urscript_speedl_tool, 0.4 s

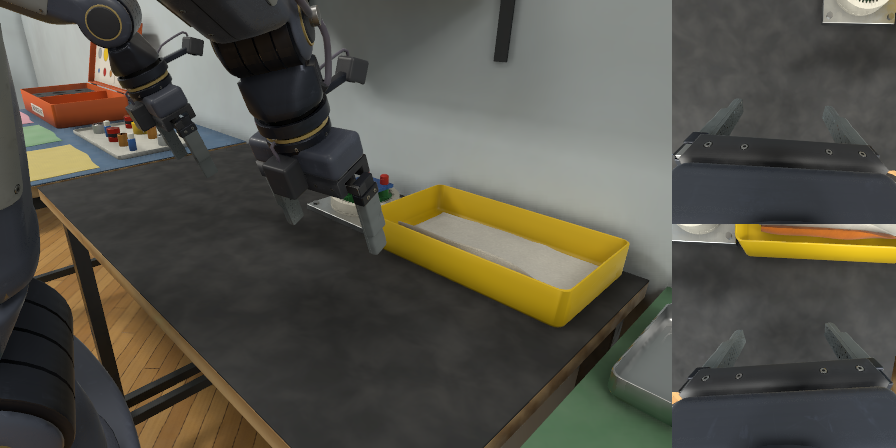R -6 223 489, 24 93 29, 77 0 -64, 110. L -227 217 732, 30 93 22, 60 0 -80, 110. Base. Camera 1144, 0 41 91, 100 1 0

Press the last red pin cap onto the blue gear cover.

halt
